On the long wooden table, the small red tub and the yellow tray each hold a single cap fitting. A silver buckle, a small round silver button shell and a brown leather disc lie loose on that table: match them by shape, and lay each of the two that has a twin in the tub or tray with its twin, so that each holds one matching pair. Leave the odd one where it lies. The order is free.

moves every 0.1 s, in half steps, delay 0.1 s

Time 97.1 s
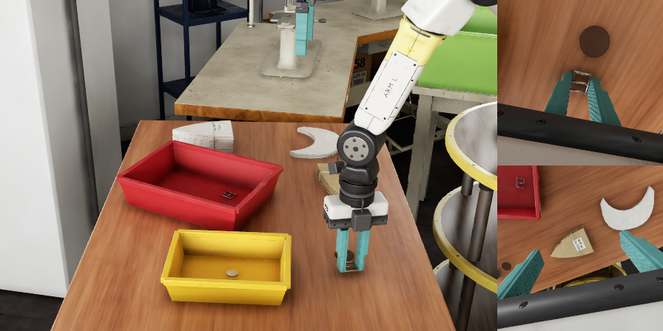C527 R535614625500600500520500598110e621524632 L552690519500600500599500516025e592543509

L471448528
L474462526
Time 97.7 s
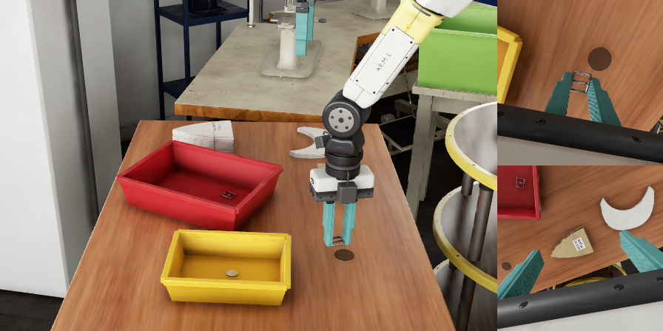C527 R535614625500600500520500598110e621524632 L546681525500600500599500516025e594540511

L491486511
L479474522
L460462536
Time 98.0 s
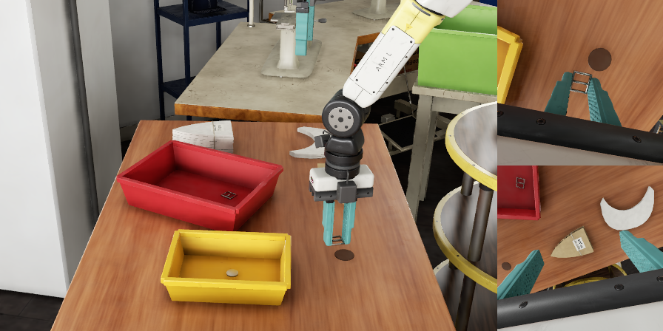C527 R535614625500600500520500598110e621524632 L544679526500600500599500516025e594539512

L443456548
L434458560
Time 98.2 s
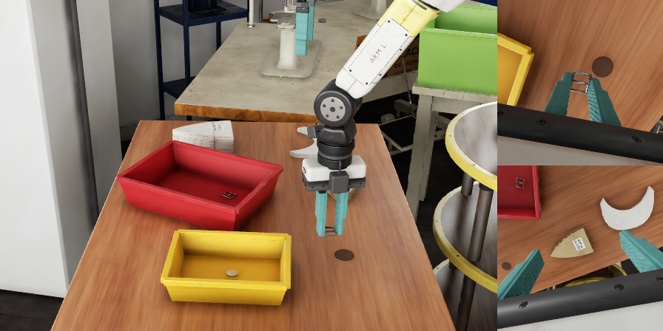C527 R535614625500600500520500598110e621524632 L539675531500600500599500516025e593539515

L428468564
L424480569
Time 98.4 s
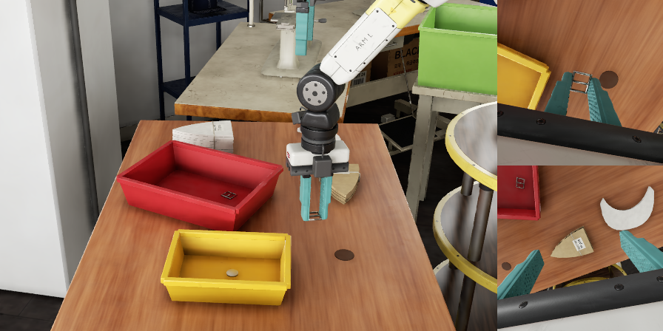C527 R535614625500600500520500598110e621524632 L531671537500600500599500516025e590541518

L421490569
L421494569
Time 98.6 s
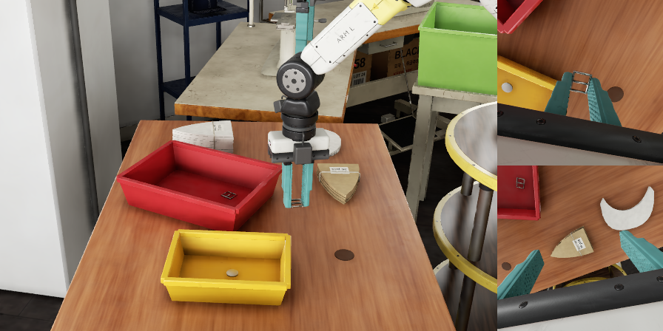C527 R535614625500600500520500598110e621524632 L522669545501600500599499516025e584546523

L421498569
L421500569
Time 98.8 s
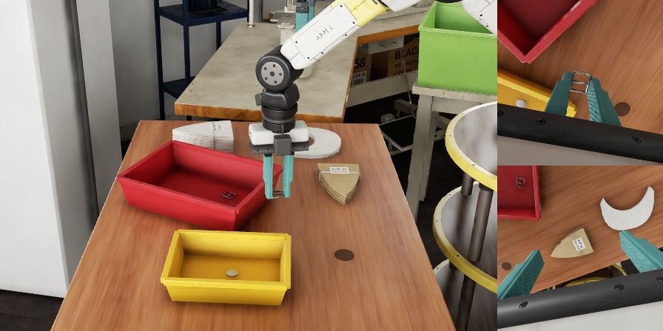C527 R535614625500600500520500598110e621524632 L513669553501600500599499516025e579551528

L421500569
L423506568
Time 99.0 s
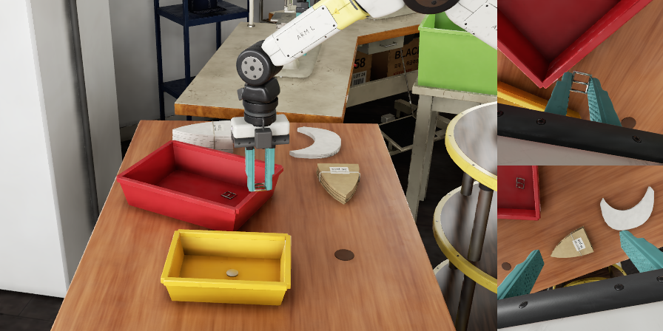C527 R535614625500600500520500598110e621524632 L504669561501600500599499516025e574558534

L426516565
L433536558
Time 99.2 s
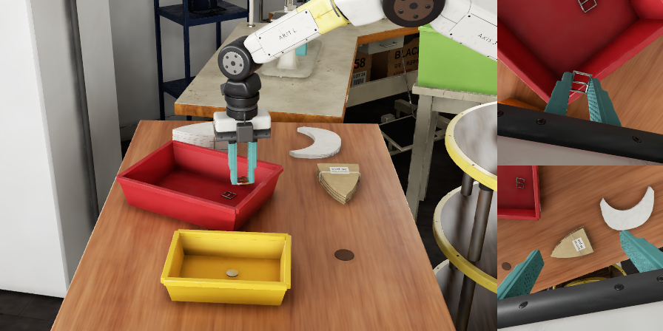C527 R535614625500600500520500598110e621524632 L496670568501600500599499516025e569567541

L446552549
L463562531
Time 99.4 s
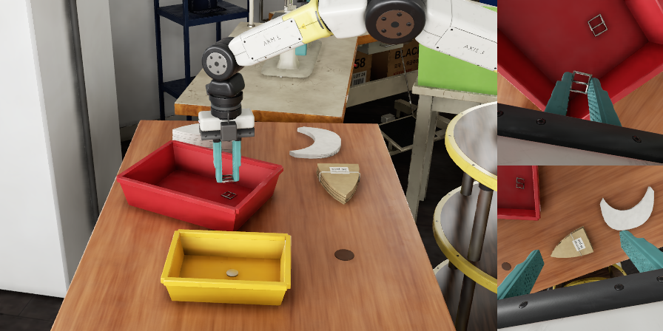C527 R535614625500600500520500598110e621524632 L489675574501600500599499516025e565577547

L478564518
L490556510
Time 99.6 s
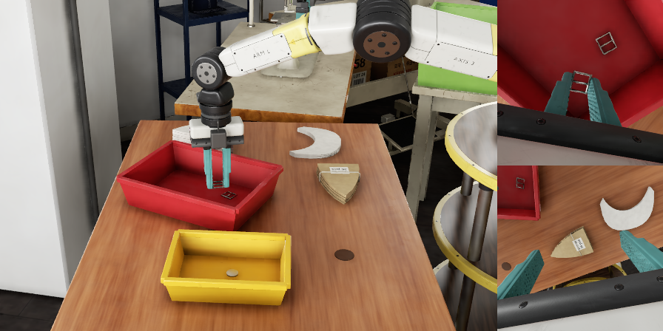C527 R535614625500600500520500598110e621524632 L485682577501600500599499516025e563586550

L496546505
L500534500
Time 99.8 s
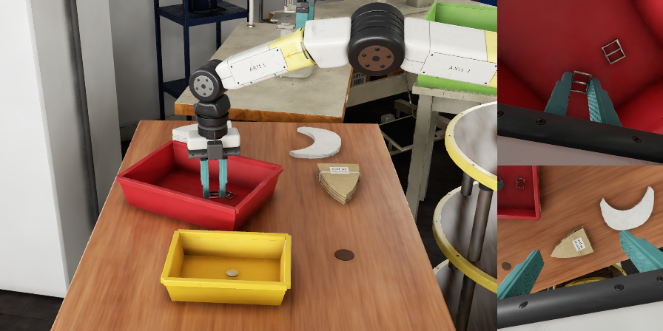C527 R535614625500600500520500598110e621524632 L484689579501600500599499516025e562590552

L502522499
L502510499
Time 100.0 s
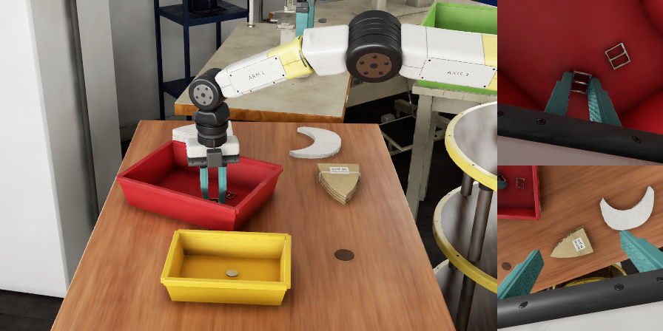C527 R535614625500600500520500598110e621524632 L484692579500600500599500516025e562592552

hold
hold
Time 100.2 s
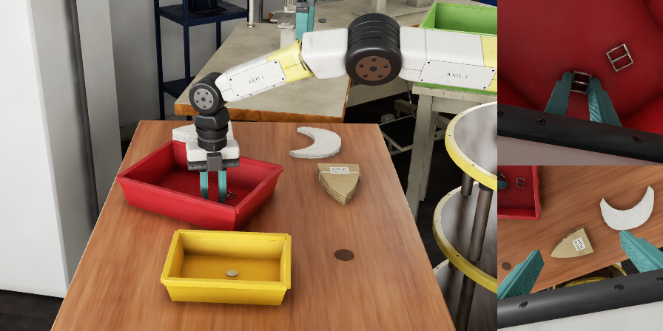C527 R535614625500600500520500598110e621524632 L484693579500600500599500516025e562592552

hold
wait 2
L504496499
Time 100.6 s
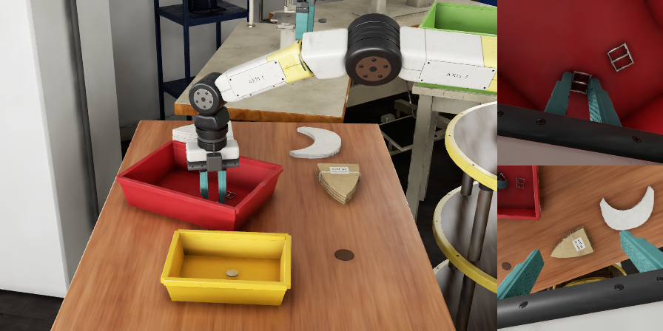C527 R535614625500600500520500598110e621524632 L484693579500600500599500516025e562592552

hold
hold
